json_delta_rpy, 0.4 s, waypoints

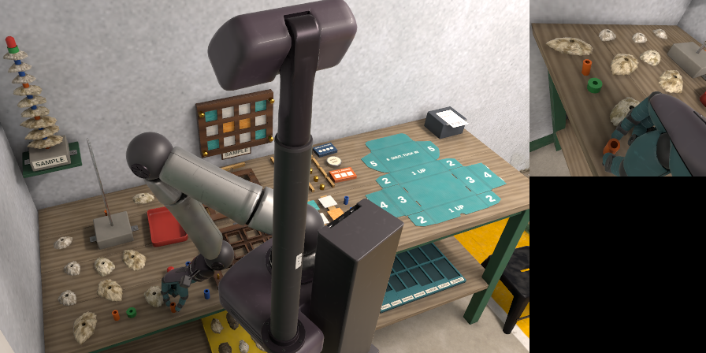R 332 194 25, -10 29 -95, 94 34 0, 7, tips 15 31 125, 15 63 126, 6 43 75, -10 40 66, -21 39 60. Base. Camera -425 540 1152, 57 -52 -64, -67 -74 1

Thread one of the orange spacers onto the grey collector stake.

{"arm": {"position": {"x": 0.4, "y": 0.6, "z": 0.6}, "grip": 0.00, "thumb": {"thumb_x": -0.1, "thumb_y": 8.2, "thumb_z": -2.6}, "index": {"index_x": 1.2, "index_y": -9.1, "index_z": -2.4}, "middle": {"middle_x": 0.0, "middle_y": 0.0, "middle_z": -2.0}, "ring": {"ring_x": 0.0, "ring_y": 0.0, "ring_z": -1.5}, "little": {"little_x": 0.2, "little_y": 0.0, "little_z": -1.0}}}
